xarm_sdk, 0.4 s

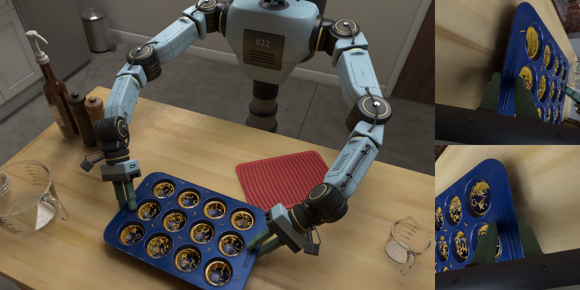R 718 -174 46, 49 40 -77, -3 -88 -48, 30. L 703 189 43, 48 -61 -63, -1 -72 69, 21. Camera 1110 265 795, -66 -28 -70, -39 92 -1
right.set_servo_cartesian([717.7, -174.3, 45.9, -148.1, -24.7, -16.7])
right.set_gripper_position(234)
left.set_servo_cartesian([703.0, 189.4, 43.2, 132.3, -20.7, 20.5])
left.set_gripper_position(162)

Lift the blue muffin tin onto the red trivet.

right.set_servo_cartesian([717.5, -167.1, 55.9, -148.0, -25.2, -16.4])
right.set_gripper_position(159)
left.set_servo_cartesian([702.7, 181.4, 53.1, 132.4, -21.2, 20.0])
left.set_gripper_position(123)
